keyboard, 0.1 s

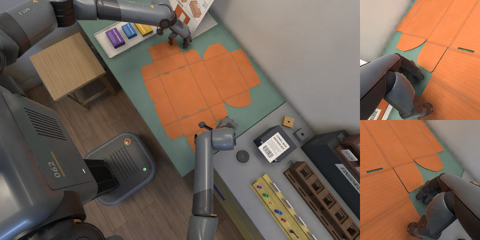R 222 794 145, -8 99 -10, 66 13 74, 50, tips 17 13 123, 27 80 125, 6 81 125, -16 81 121. L 35 794 582, -13 99 1, -99 -13 3, 51, tips 17 -13 124, 27 -79 125, 6 -81 124, -16 -81 121. Base. Camera 1595, 5 97 23, 100 -6 0

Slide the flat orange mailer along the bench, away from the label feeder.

-
